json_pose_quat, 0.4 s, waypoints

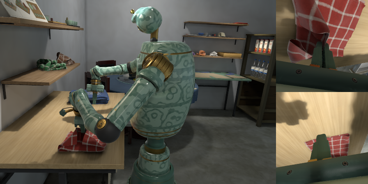R 395 -271 945, 2 35 -94, -100 0 -2, 0. L 394 71 909, 0 -36 -93, 1 -93 36, 3. Base. Camera 159 1086 1397, -4 -96 -26, -100 3 5
{"right": {"position": [0.395, -0.271, 0.945], "rotation": [0.131, -0.696, 0.696, 0.119], "gripper": 0.000}, "left": {"position": [0.394, 0.071, 0.909], "rotation": [0.185, 0.983, 0.005, 0.001], "gripper": 0.003}, "base": [0.000, 0.000, 0.000]}

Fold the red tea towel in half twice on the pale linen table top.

{"right": {"position": [0.395, -0.273, 0.945], "rotation": [0.131, -0.696, 0.696, 0.120]}, "left": {"position": [0.392, 0.021, 0.909], "rotation": [0.102, 0.995, 0.005, 0.000], "gripper": 0.006}}
